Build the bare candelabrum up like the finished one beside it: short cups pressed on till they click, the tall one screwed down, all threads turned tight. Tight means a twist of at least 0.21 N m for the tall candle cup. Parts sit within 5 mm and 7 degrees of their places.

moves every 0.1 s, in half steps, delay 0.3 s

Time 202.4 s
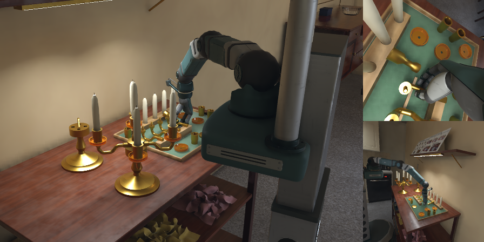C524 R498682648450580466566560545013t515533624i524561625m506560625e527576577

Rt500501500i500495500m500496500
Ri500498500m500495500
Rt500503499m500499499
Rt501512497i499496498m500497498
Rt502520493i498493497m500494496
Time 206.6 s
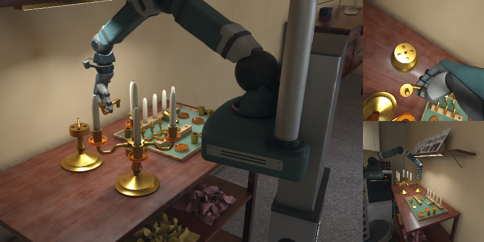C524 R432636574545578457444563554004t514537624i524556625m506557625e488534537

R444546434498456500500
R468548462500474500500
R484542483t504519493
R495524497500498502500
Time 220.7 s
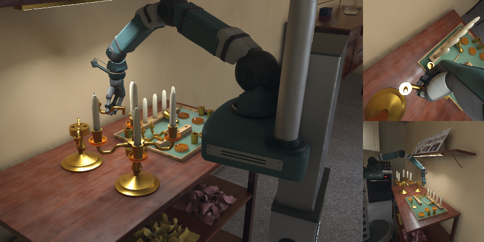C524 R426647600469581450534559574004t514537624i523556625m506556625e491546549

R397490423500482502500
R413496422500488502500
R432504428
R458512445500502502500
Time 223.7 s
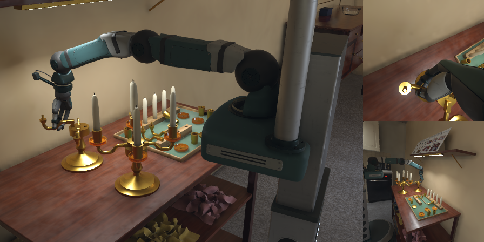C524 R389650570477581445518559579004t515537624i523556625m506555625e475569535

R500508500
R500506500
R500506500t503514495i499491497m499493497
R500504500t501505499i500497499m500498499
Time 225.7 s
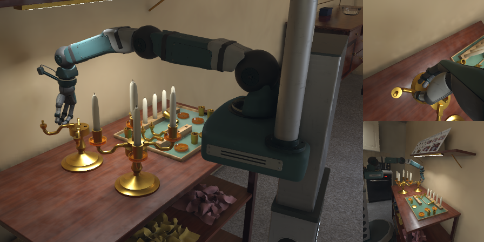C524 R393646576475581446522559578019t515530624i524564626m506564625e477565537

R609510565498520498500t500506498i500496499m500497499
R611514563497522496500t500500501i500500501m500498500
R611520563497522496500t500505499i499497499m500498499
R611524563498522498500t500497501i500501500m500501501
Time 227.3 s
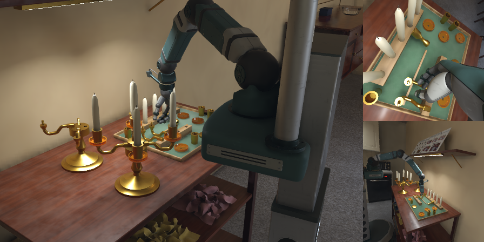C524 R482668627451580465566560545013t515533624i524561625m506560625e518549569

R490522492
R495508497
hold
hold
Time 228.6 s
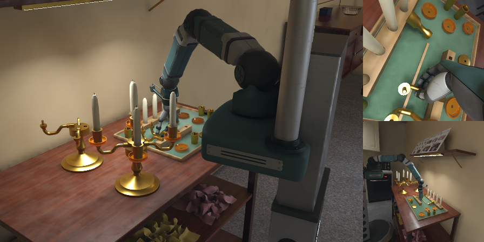C524 R481681624450580466566560544013t515533624i524561625m506560625e515558571

hold
Rt500501500i500495500m500495500
Ri500495500m501500500
Rt500507498i500499500m500498499
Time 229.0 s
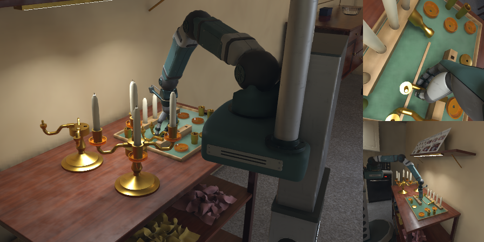C524 R481682624450580466566560544011t515534625i524560625m506559625e515558571

Rt501517495i499497498m500495497
Rt502523492i498494497m499491496
Rt502517494i498494497m499493496
Rm499492496
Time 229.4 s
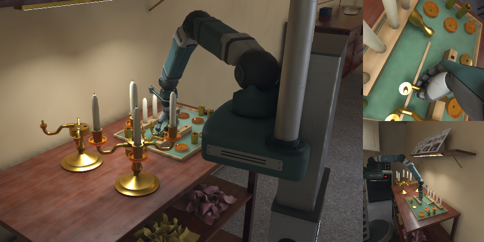C524 R481682624450580466566560544007t515534625i524556626m506556626e515558571

hold
Ri499493498
hold
hold
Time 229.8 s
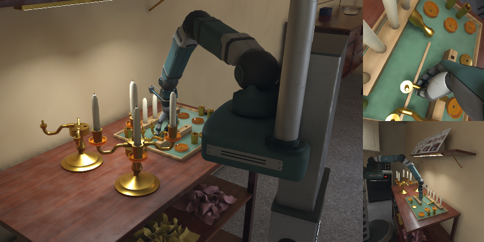C524 R481682624450580466566560544005t515537624i524557625m506556625e515558571

R500488498
R500478498500498500500
R500470500t501516494i498491496
R500470500
R500480500t501517494m500491496
Rt502519493i498490496m500490495
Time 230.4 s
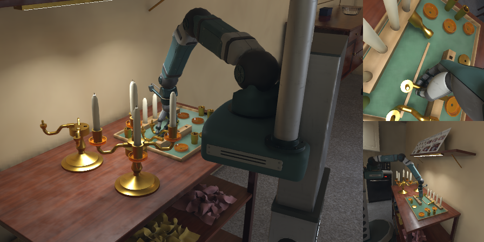C524 R480679624450580466566560545005t516537624i524558626m506556625e515556570

Rt502520492i498489496m500489495
hold
R500496500
R493478497500502500500
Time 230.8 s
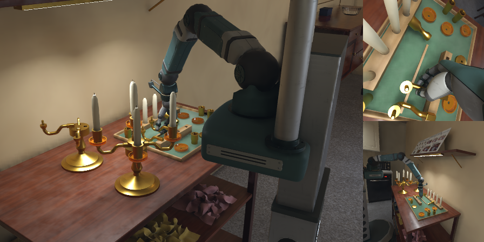C524 R480676624450580466566560545004t515537624i524557625m507556625e516553570

R480456492500506500500
R455436481502514500500
R432428469502522500500
R410426459500528500500
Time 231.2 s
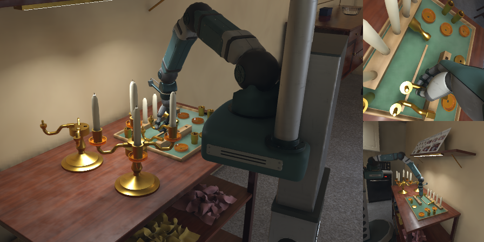C524 R478672623450580467567560544004t515538624i524557625m508556626e515550568

R396430452500532500500
R390438449500534502500
R385444448500536502500
R383450446500536502500
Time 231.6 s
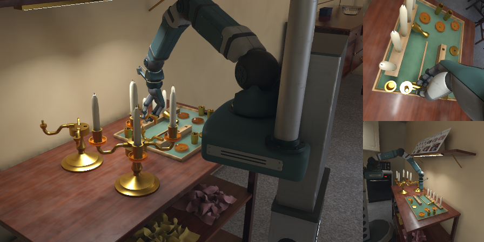C524 R460657616444580478574560530004t515538624i524557625m508556626e507540559

R381454447500538502500
R379464447500540502500
R379474447498540502500
R390490449498538500500t503520493m498488494
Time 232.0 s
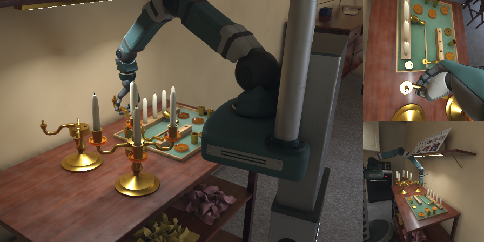C524 R438647607439579492578561513004t515538624i524557625m508556626e499537552

R403504456500532502500
R435520470500522502500
R464530485500512502500
R487522495500506502500
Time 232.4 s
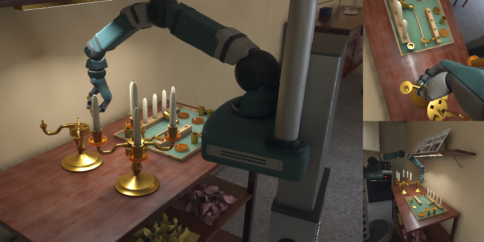C524 R411643596439579511578562488004t516537624i524557625m507556626e485547542

hold
hold
hold
hold
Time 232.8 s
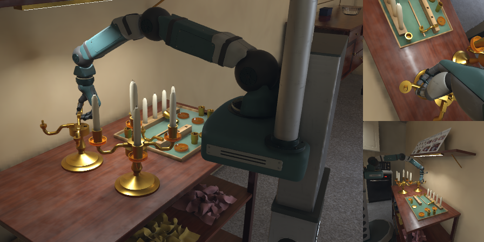C524 R407647594440578515577562483004t516537625i524557625m507556625e482553541

R498504498503498504500
R497506496503496505500
R499506496503498504500
R502504500
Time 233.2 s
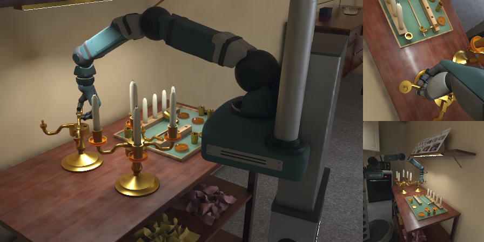C524 R406648594438577515576563484004t516537625i524557625m507556625e483552541

R502506500
hold
R500504500
R500504500
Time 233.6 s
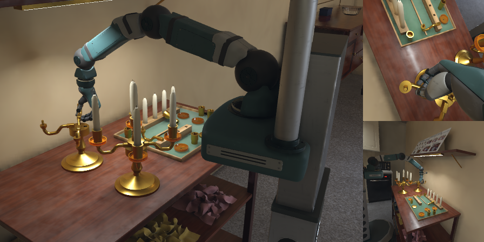C524 R406649593437576515575565486004t516537625i524557625m507556625e483551541

hold
hold
hold
R502502500
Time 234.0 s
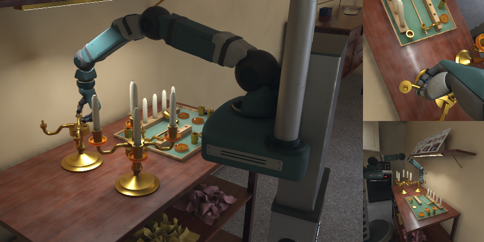C524 R406650593437576515575565486004t516537625i524557625m507556625e482552541

R502504500
R500506500
R500506500
R500506500
R500506500
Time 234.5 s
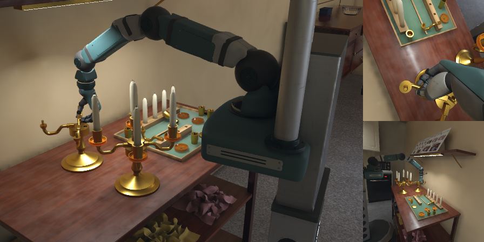C524 R406651593437576515575565486004t516537625i524557625m507556625e482552541

R500506500
R500506500t501515495i498492497m499492496
R500504500t500505498i499497499m500497498
R500502500t500499500i500501500m500501500
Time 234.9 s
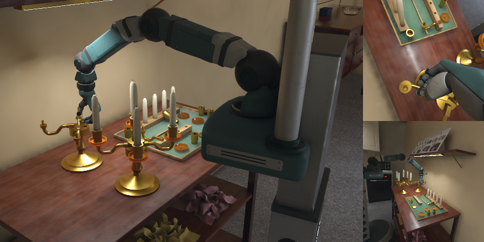C524 R406652593437576515575565486004t516537625i524557625m507556625e482553541

Rt500497500i500503500m500503500
R502500500t500496500i500505500m500505500
Rt500493500i500507500m500507500
Rt500495500i500504500m500506499
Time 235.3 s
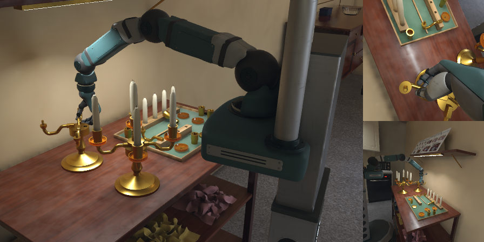C524 R406653593437576515575565486007t516536625i524559625m507557626e482554541

Ri500501500
Rm500500499
R502498500m500499500
R510486498m500498500
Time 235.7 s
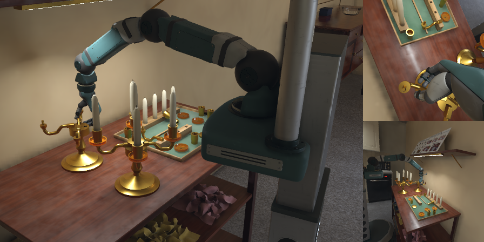C524 R406653593437576515575565486020t515530625i524565625m507565625e482554541

R522472496500502500500
R532462496
R540462498500498500500
R564468513500488498500
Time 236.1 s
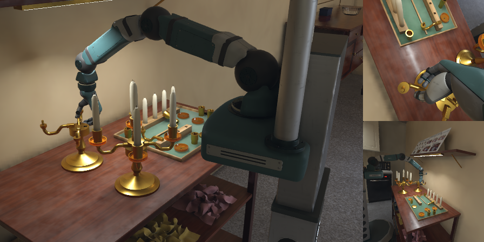C524 R408650593437576516575565485020t516529625i524564625m507564625e483549541

R592480528499478496500t500501499i499499500
R613496542499470496500t500507498i499497499m500498499
R620514549499464496500t500503500i500497500m500497500
R618528549499464496500t500506498i500498499m500498499
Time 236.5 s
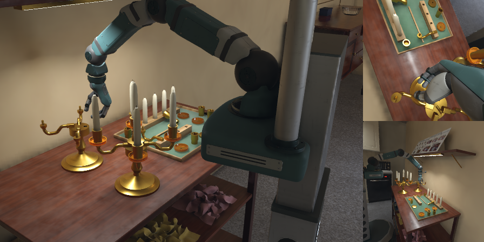C524 R419644594437577512576564490019t516529625i524564625m507564625e488540541

R615538552499464496500t501512496i499495498m499495498
R613546552499462496500t500502500i500499500m500499500
R612554551499462496500t500505499i499497500m500497500
R606560548497462496500t501510497i499495499m500495499
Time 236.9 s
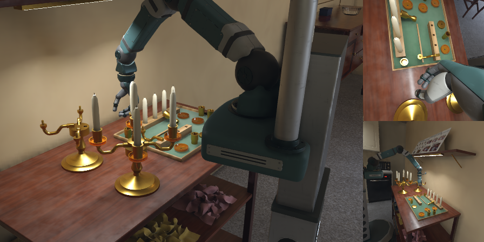C524 R447649605438579494578562512007t516538622i523560624m506560624e502532550

R599570543497460496500t500498501i500501501m500500501
R576576533498464498500t499490503i501504502m500504502
R551576520500468500500
R517564505500478500500
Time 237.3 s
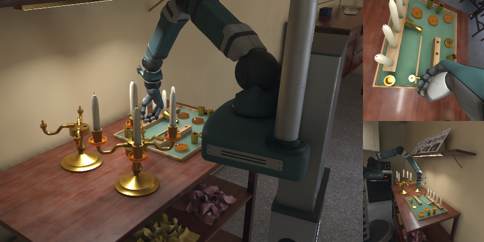C524 R468660613444580478574560530000t516545621i523556624m506556623e509536558

R492548491500488500500
R488526490
hold
hold
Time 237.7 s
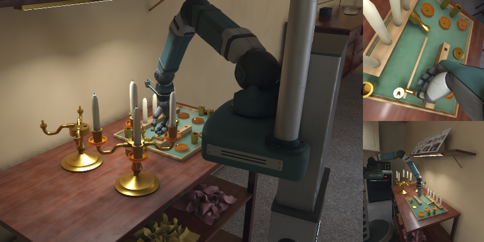C524 R476675615450580466566560544013t515533624i524561626m506561625e512549566

hold
R495510495500502500500
R490520490
R488520490
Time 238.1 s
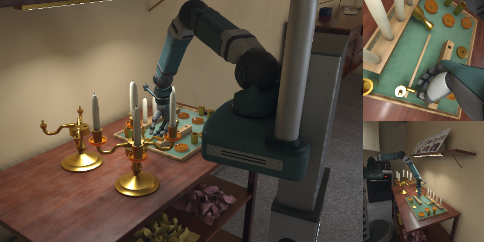C524 R475676615450580466566560545013t515533624i524561626m506561625e512549566

R491516494
R491514496
R493512495500498500500
R495508495
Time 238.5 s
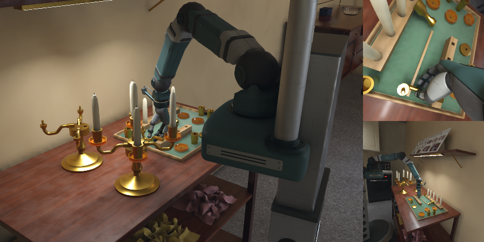C524 R473680613450580467567560544013t515533624i524561626m506561625e510552566

hold
Rt500505500i500494499m500495500
hold
Rt500501500i500494500m500495500
